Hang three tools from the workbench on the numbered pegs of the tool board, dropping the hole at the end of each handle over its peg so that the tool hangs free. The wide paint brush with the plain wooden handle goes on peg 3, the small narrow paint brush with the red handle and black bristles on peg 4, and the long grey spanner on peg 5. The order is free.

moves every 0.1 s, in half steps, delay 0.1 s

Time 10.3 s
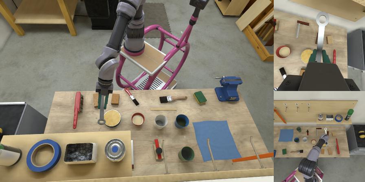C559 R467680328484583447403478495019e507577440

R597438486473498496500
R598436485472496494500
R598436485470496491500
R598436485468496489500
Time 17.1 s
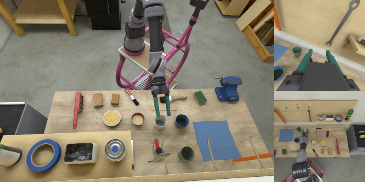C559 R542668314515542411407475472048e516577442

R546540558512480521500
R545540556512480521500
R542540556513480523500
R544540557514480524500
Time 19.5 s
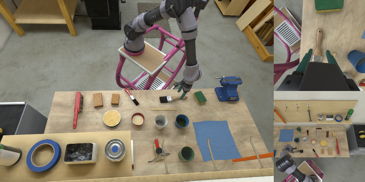C559 R592739384500600499516499401048e556596433

R500528503
R500512503500500500500
R498502501
hold
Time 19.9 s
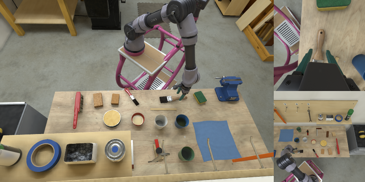C559 R592745384500600500517500401048e558601428

hold
R500504503
R500514503
R500526503500502500500
R500534503500504500500
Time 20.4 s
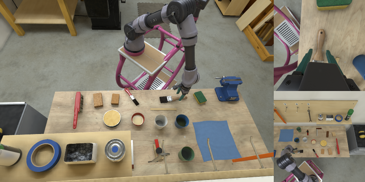C559 R592746384500600500517500401048e559602428

R500528503500504500500
R498518501500504500500
R498508501
hold
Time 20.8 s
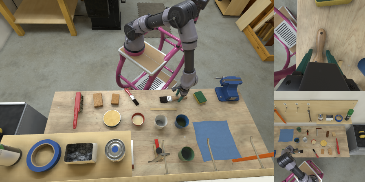C559 R592753384500600501513501401048e561606425

R501498502
R501498502500500500460
R501498502500500500460
R500498503500500500460
hold
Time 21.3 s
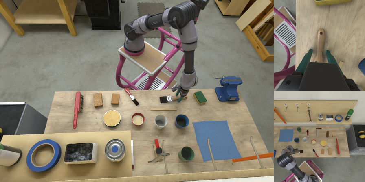C559 R592753384500600501513501401040e561606425

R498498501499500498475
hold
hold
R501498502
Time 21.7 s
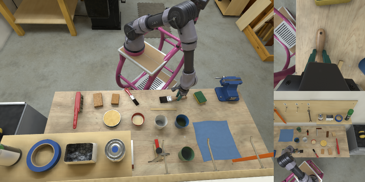C559 R592753384501600500513500401022e561606425

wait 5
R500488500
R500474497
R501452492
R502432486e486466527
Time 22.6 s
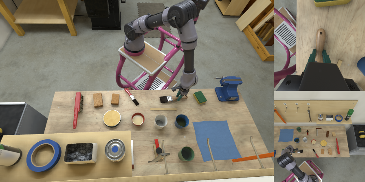C559 R592749384501600500513500401023e559603426

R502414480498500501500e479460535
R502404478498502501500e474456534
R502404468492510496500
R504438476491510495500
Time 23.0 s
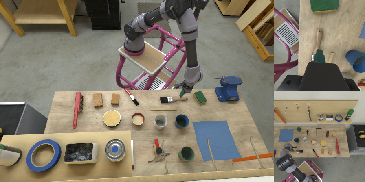C559 R593733380501600499513499401000e555596432

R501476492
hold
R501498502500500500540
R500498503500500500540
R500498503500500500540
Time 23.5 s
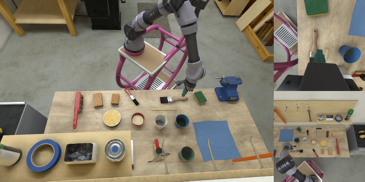C559 R593725376503600495508495400000e552592435

R500498503500500500540
R501498502500500500526
hold
hold
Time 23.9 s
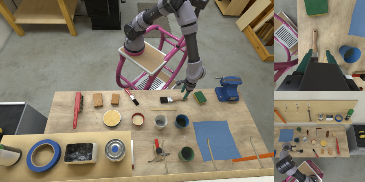C559 R593725376503600495508495400048e552592435

hold
R499512506
R499528511501500502500
R498548517504498502500
R499564521504498502500
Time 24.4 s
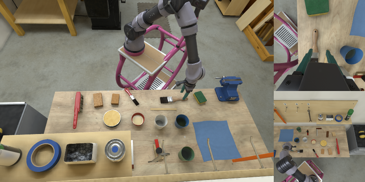C559 R593730378502600496509496400048e554595433

R499572521504498502500
R499572521504498502500
R498562514
R499552508501500502500
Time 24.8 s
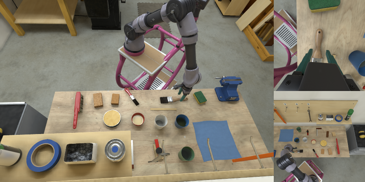C559 R593745382501600499510499401048e559603427

R501536504
R500522503
R500510503
hold
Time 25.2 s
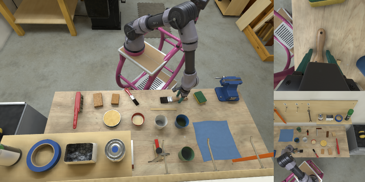C559 R593752382500600500510500400048e562607424

hold
R501496502500498500460
R500498500500498500460
R498498501500500500460
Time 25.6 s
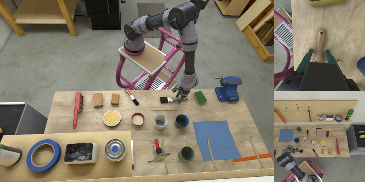C559 R593753382500600500511500401048e562607424

hold
R500498503500500500476
R501498502
hold
hold
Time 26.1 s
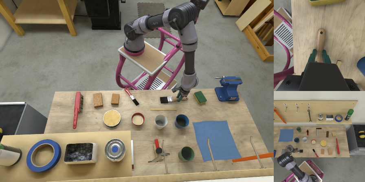C559 R593753382500600500511500401022e562607424

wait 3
R500486500
R499470496e496484514
R500448490
R502426486
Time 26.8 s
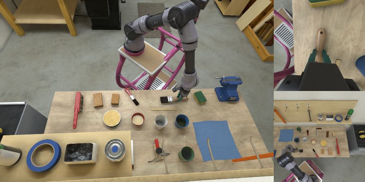C559 R593749381500600500511500401022e560604426

R501408479498502501500
R503400475497504500500
R505404468491510495500
R506410459482516491500
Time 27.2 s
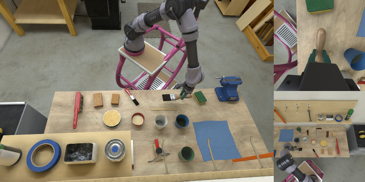C559 R594730376501600498508498400022e553594433

R505418452474524487500
R506424447469530484500e487464551
R509426444467532478500e490468552
R509426444467532475500
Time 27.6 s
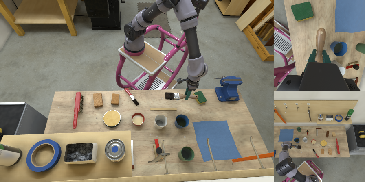C559 R595715367508598481492482402022e550588440

R508424443467530472500
R508426443467530472500
R508426443469530471500
R507424445473528470500
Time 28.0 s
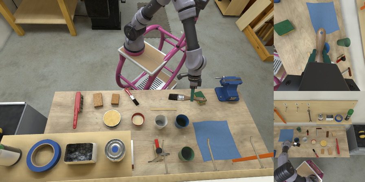C559 R597697353520586453461463416022e548582451

R506426447477526472500
R507424448480526472500
R507426448483526473500
R504426448487526474500
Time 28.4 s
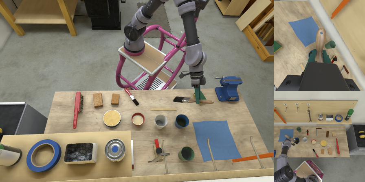C559 R598681341526572436437462432022e548581455

R504428448491526476500
R506426449494524477500
R504428451498524478500
R501428450501524482500
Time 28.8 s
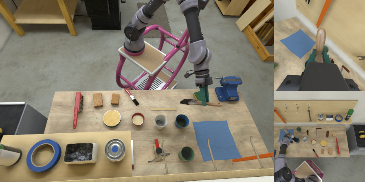C559 R599666329525564427420471447022e551582456

R502430452502526483500
R502430452502526483500
R502430452503526485500e541526490
R502430452503524485500e537530483
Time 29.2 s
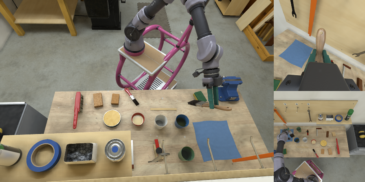C559 R599653320520562424410482461022e557585456

R504430451502524483500e534532475
R500434449502524483500e529534466
R502444445502520486500
R504456441500514490500
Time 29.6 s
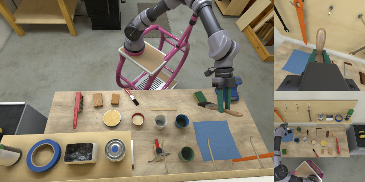C559 R599639308513563423403494478022e564592451

R502472442499508493500
R501484448499504496500
R501492460
R502496473497500500500
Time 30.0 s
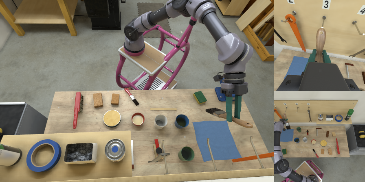C559 R600633295511562423401499486022e566601436

R501494489
R500496497
R501496502
hold
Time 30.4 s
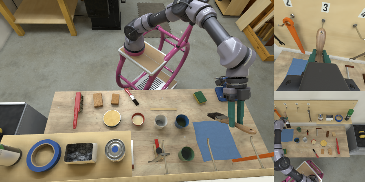C559 R600632292511562422401499486022e566602434

hold
hold
R500500500
R501502494
R501504492
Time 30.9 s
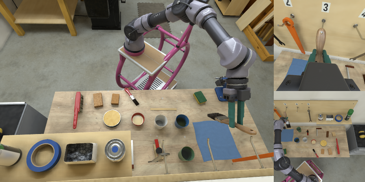C559 R601633291511562422401499486022e566603433

R499504493
R498506491
R500508490499500498500
R502510486493500498500
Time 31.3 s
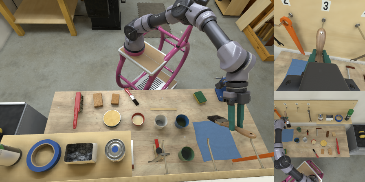C559 R601635288511561422401500486022e566604432

R502510483483500498500
R502512480473500496500
R504510479465500495500
R501508476462500494500
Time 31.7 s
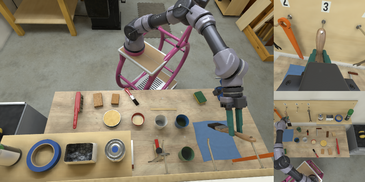C559 R601638284512550414401500486022e568606432

R503506475462500494500
R503504475462500494500
R504502473462500494500
R505500471465500495500
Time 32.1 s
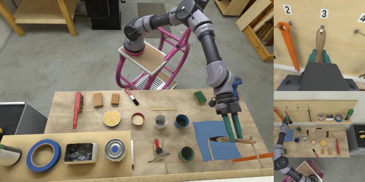C559 R602640278514523404401500486022e573609434

R502498468468500495500
R503496469476500496500
R502498473486500498500
R502498480
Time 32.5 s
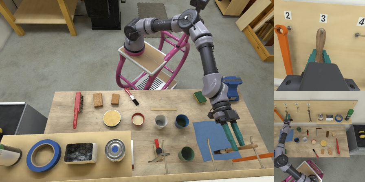C559 R603640270514503401401500486022e578621428

R500498487
hold
R500498500
hold
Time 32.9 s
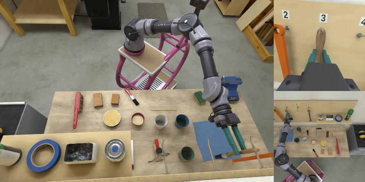C559 R603640268514502401401500486022e578623426

hold
R500498503500500500526
hold
hold
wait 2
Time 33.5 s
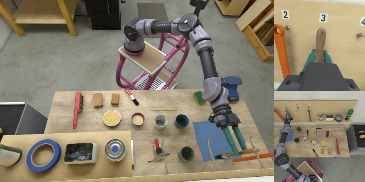C559 R603640268514502401401500486043e578623425

hold
hold
hold
hold
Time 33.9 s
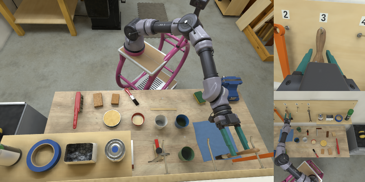C559 R603640268514502401401500486048e578623425

R498496504
R498494504
hold
hold
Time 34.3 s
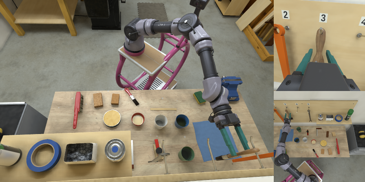C559 R603640268514502401401500486048e578623426

hold
hold
hold
R498498514503500500500
R497498528506500501500
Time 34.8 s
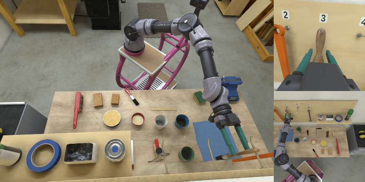C559 R603640268514502401401500486048e578623426

R498498548508500501500
R495502563514498502500
R495502583520498502500
R488502594521500501500
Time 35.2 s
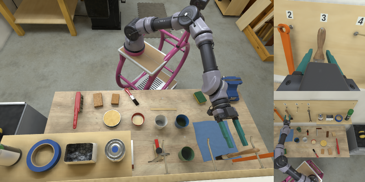C559 R602641277515509401401500485048e577614433

R488508597525500496500
R475516590525502490500
R461526580528506480500
R451536570529510472500
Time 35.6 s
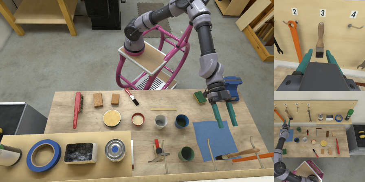C559 R598644298515526405401508487048e568595451

R440542563529514466500
R435546560530518463500
R434548558528520462500
R434548558528522462500
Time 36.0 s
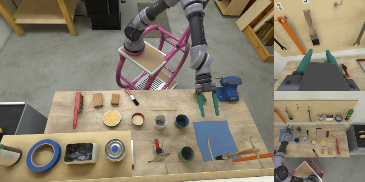C559 R587652310514540410405531499048e559587455

R434546558530522463500
R435546560531524465500
R432548560529526466500
R435548560529528466500
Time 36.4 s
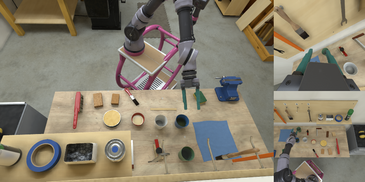C559 R572664324513557419421556527048e545578459

R431548558528530467500
R435548560529530469500
R434548558529532472500
R435546560529534472500
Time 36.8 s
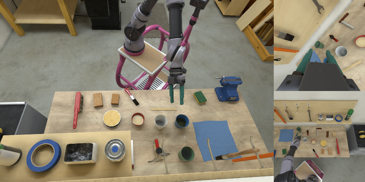C559 R559673335511568427442564551048e540576461

R435546560527534473500
R432548560527536476500
R435548560527538476500
R436546561528538477500
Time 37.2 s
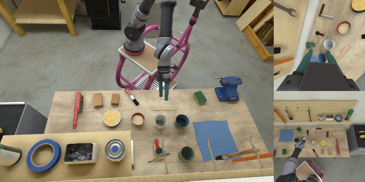C559 R545684348509579440471560575048e537574463

R432546560527540479500e512504498
R434546561526540482500
R435546560526542484500
R434546561526542484500
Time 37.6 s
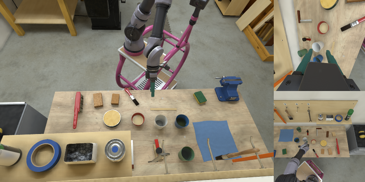C559 R531694361507588453505546588048e538574463

R435548560524542486500
R435550560524544488500
R440556559527544492500
R440564556527544492500
